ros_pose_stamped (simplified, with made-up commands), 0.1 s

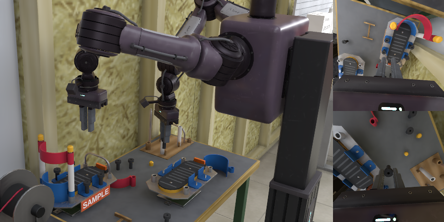R 396 -37 148, 0 0 -100, 85 -52 0, 22. L 468 295 278, 0 0 -100, 99 17 0, 13. Base. Camera -336 1147 760, 49 -80 -34, -84 -54 5
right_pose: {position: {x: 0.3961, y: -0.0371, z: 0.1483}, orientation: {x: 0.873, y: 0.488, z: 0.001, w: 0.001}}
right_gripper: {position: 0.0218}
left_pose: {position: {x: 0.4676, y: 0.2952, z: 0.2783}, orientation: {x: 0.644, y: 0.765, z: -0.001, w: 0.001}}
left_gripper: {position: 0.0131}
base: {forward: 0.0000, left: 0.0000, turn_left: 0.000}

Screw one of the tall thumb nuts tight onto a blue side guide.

right_pose: {position: {x: 0.3616, y: -0.0305, z: 0.1506}, orientation: {x: 0.753, y: 0.658, z: -0.002, w: -0.001}}
right_gripper: {position: 0.0003}
left_pose: {position: {x: 0.4676, y: 0.2952, z: 0.2782}, orientation: {x: 0.644, y: 0.765, z: -0.001, w: 0.001}}
